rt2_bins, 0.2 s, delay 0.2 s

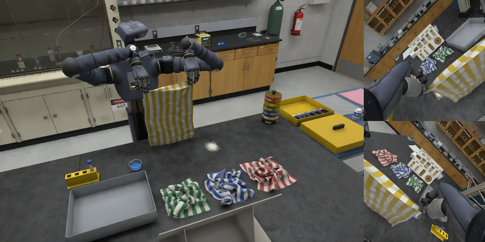R 404 -20 390, 10 0 -99, 99 5 10, 0, tips 14 38 125, 22 49 125, 4 53 126, -12 47 122, -28 49 109. L 427 225 390, 10 -3 -100, -96 25 -10, 0, tips 16 -42 124, 22 -48 125, 9 -54 126, -13 -47 122, -27 -49 109. Base. Camera 1549 -281 899, -79 31 -52, 40 92 -5

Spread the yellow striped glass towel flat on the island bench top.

0 142 127 111 128 128 128 255 128 128 128 128 128 128 128 128 128 128 128 128 128 128 128 142 127 111 128 128 128 255 128 128 128 128 128 128 128 128 128 128 128 128 128 128 128 128 128 128
